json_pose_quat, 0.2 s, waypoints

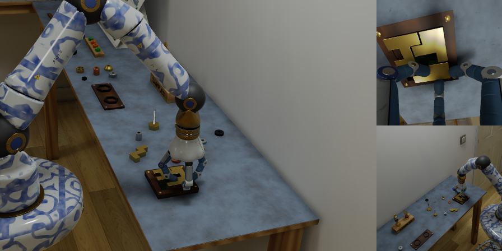R 489 64 19, 1 -1 -100, 86 -51 2, 26, tips 0 -25 133, 22 14 132, -10 6 132. Base. Camera 194 -1118 881, 21 85 -49, 98 -20 8
{"arm": {"position": [0.489, 0.064, 0.019], "rotation": [0.008, 0.868, 0.497, 0.004], "gripper": 0.026, "thumb": [0.000, -0.025, 0.133], "index": [0.022, 0.014, 0.132], "middle": [-0.010, 0.006, 0.132]}, "base": [0.000, 0.000, 0.000]}

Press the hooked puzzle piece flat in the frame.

{"arm": {"position": [0.490, 0.063, 0.020], "rotation": [0.009, 0.868, 0.496, 0.005], "gripper": 0.011, "thumb": [0.000, -0.023, 0.132], "index": [0.019, 0.012, 0.131], "middle": [-0.008, 0.004, 0.131]}}
